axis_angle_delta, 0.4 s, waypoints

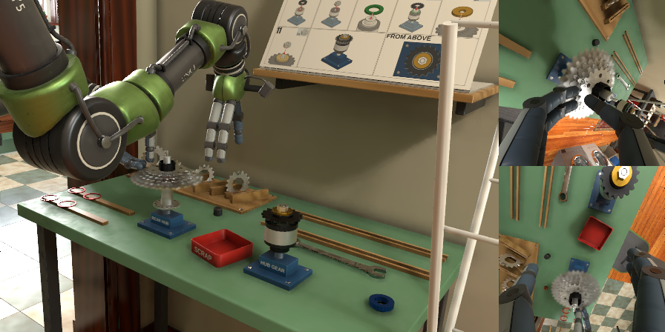R 584 12 200, 0 0 -100, -79 -61 0, 126, tips 0 -75 146, 12 74 147, -12 74 147. L 486 177 142, 41 -40 -82, 60 -56 58, 7, tips 0 12 144, 12 -12 146, -12 -12 146. Base. Camera 50 -757 435, 58 76 -28, 80 -60 5

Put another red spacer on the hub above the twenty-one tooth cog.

right position: 0.0 0.0 0.0; rotation: -0.79 0.61 0.02 0.1; index: 0.0 0.0 0.0; middle: 0.0 0.0 0.0
left position: -0.5 1.0 0.4; rotation: 0.68 0.73 0.09 13.4; gripper: 3.1; thumb: 0.0 1.6 0.1; index: 0.0 -1.5 0.0; middle: 0.0 -1.4 0.0
base: 0.0 0.0 0.0
